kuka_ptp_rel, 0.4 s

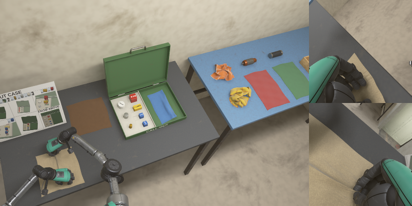R joints 74 24 -60 52 -83 70 116, 630 -104 14, 2 6 -100, 18 98 6, 0, tips 16 44 122, 21 57 125, 4 54 125, -12 51 122, -28 53 110. L joints 78 18 -80 85 96 -69 -49, 433 -86 15, 2 5 -100, 36 93 6, 24, tips 15 -26 124, 21 -64 125, 4 -66 125, -13 -68 122, -28 -70 110. Torso joints 238. Base. Camera -136 -112 1637, 40 -37 -83, -53 -84 12

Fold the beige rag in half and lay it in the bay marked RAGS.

R: PTP_REL {A1 0.00, A2 0.01, A3 -0.01, A4 0.06, A5 -0.01, A6 -0.01, A7 0.05}
L: PTP_REL {A1 0.53, A2 0.13, A3 0.49, A4 0.22, A5 0.37, A6 -0.65, A7 0.27}
L: GRIP(36.3)
L: SET_thumb({thumb_x -0.2, thumb_y 1.3, thumb_z -0.1})
L: SET_index({index_x 0.0, index_y -3.6, index_z 0.3})
L: SET_middle({middle_x 0.1, middle_y -2.4, middle_z 0.5})
L: SET_little({little_x 0.9, little_y -0.8, little_z 0.0})
